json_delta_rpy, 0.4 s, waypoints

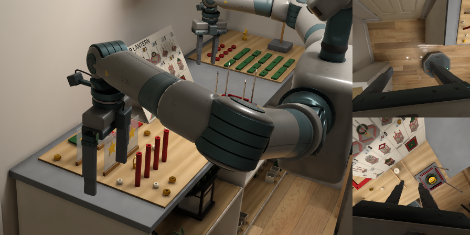R 574 -627 233, 0 1 -100, -76 -65 0, 51. L 427 476 391, 0 0 -100, 0 -100 0, 128. Base. Camera -44 1377 1068, 30 -83 -47, -92 -38 8

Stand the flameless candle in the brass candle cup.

{"right": {"position": {"x": 76.6, "y": 53.0, "z": -71.6}, "rotation": {"roll": -0.2, "pitch": -0.3, "yaw": 0.5}}, "left": {"position": {"x": -0.8, "y": 0.7, "z": -0.1}, "rotation": {"roll": -0.1, "pitch": -0.1, "yaw": 0.0}}, "base": {"forward": -0.1, "left": 0.0, "turn_left": 0.0}}
